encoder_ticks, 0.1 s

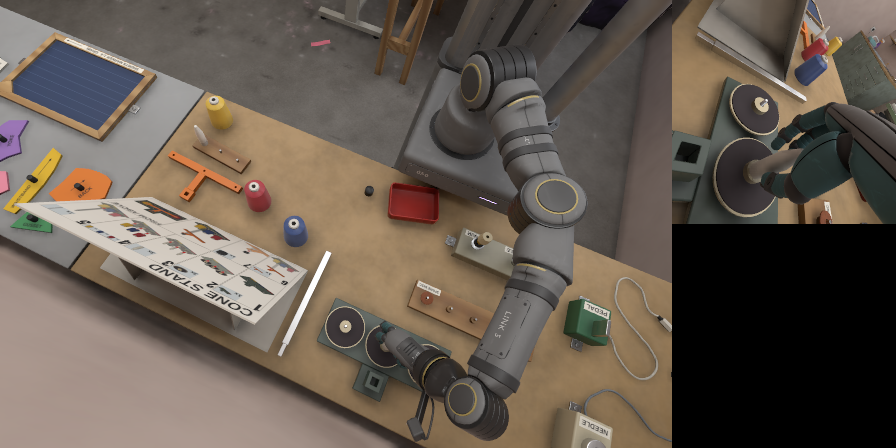R joints -38 87 -77 47 45 97 111, 555 23 77, -1 1 -100, -49 -87 0, 22, tips 12 23 104, 20 59 105, 3 56 104. Torso joints 572. Base. Camera 620 -101 761, -35 -10 -93, -40 91 5
1621,3040,1169,2582,2560,3152,3312,22,12,23,104,20,59,105,3,56,104,572,0,0,2048

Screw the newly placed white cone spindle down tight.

1471,3034,1139,2814,2570,2950,3054,26,13,20,104,18,58,105,4,59,105,574,0,0,2048
